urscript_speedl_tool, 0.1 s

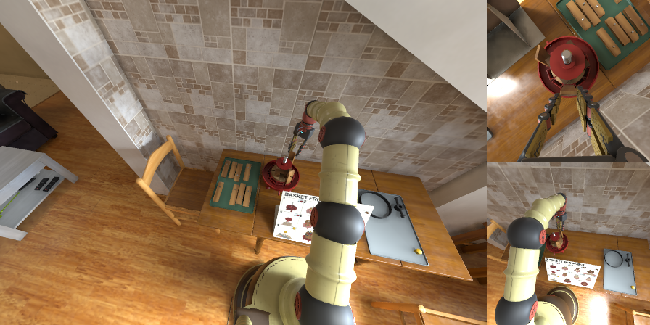R 309 770 682, -13 98 -12, -68 0 73, 34. Base. Camera 1749, 0 79 61, 100 0 0

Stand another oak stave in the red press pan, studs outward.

speedl(in_tool([-0.002, 0.000, 0.010, 0.00, 0.00, 0.00]), a=5)
rq_move(207)
set_base([0.000, 0.000, 0.00])
